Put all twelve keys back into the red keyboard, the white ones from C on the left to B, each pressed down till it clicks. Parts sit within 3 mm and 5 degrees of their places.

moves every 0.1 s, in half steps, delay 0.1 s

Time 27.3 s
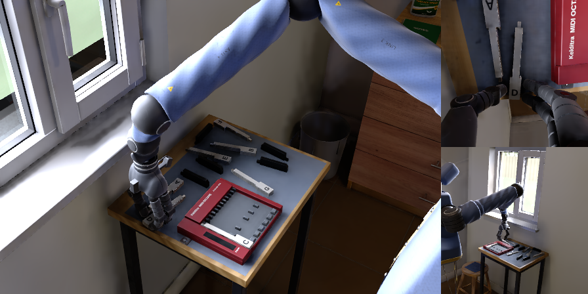C540 R465764501500600500574500433030t500474677i515526678m485526678e553623535

hold
hold
Rt500505500i500495500m500494500
hold
Rt500505500i500495500m500494500
Rt500505500i500495500m500494500
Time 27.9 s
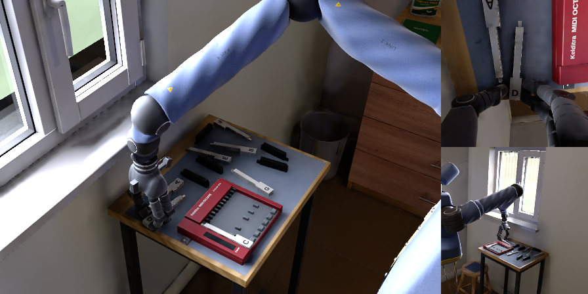C540 R464764501500600500574500432023t500476677i515522678m485521678e553623535

Rt500505500i500495500m500494500
Rt500501500i500499500m500499500
Rt500505498i500497499m500497498
R502504496t500509496i500494497m500494497
Rt500512496i500492497m500491497
Rt500511496
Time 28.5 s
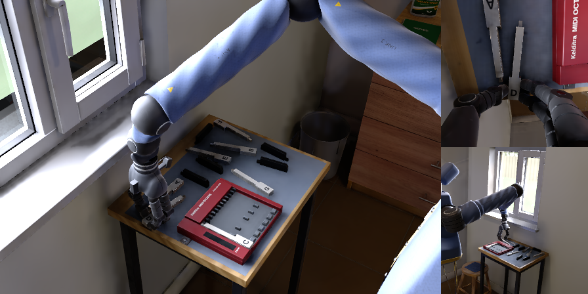C540 R464764501500600501574501433018t500478676i515519678m485519678e553623535

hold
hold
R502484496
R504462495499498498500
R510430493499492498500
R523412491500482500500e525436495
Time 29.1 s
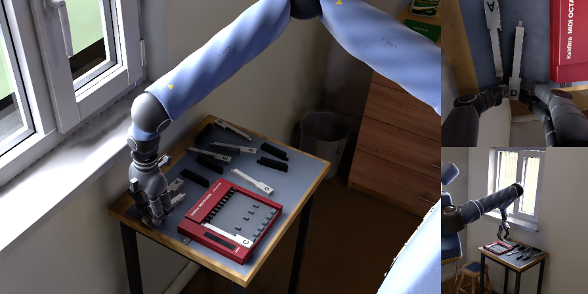C540 R465760501500600500575500434018t500479676i515519678m485518678e556618536

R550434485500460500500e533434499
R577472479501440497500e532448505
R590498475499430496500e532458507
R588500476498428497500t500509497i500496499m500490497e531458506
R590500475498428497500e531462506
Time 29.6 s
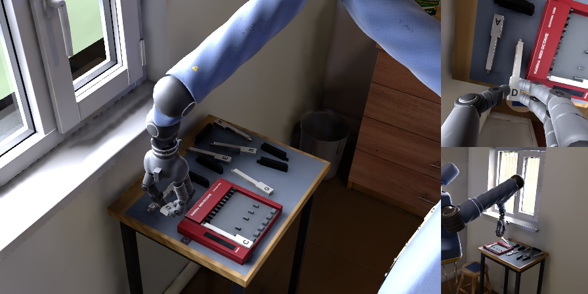C540 R482749497501600500597499475014t500480676i515516677m485519678e566602537

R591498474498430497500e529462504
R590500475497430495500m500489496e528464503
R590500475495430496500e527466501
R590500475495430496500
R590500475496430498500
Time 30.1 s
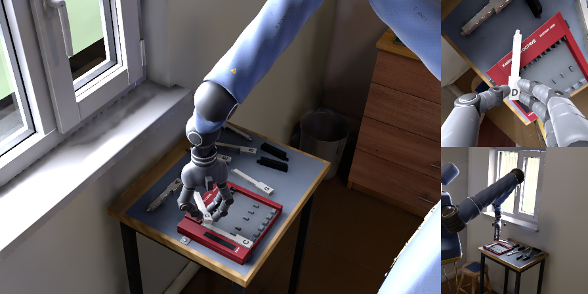C540 R507750490504600500592497540012t500482676i515515677m485518678e574590537

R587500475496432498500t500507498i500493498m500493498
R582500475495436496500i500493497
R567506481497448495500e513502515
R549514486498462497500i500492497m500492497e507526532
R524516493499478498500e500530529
